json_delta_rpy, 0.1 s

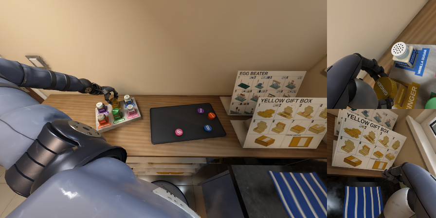R 379 -381 370, 0 0 -100, 100 0 0, 96, tips 15 -12 123, 21 106 124, 4 106 125, -13 107 122, -28 104 102. L 359 617 100, 0 0 -100, -97 -26 0, 37, tips 16 -21 124, 24 -72 125, 6 -73 125, -10 -42 56, -22 -42 51. Base. Head 34 50. Camera 115 42 635, 53 35 -77, 55 -83 0

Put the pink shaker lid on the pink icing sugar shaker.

{"left": {"position": {"x": -0.4, "y": -0.2, "z": 0.1}, "rotation": {"roll": 0.1, "pitch": 0.1, "yaw": -2.4}, "grip": 0.24}}
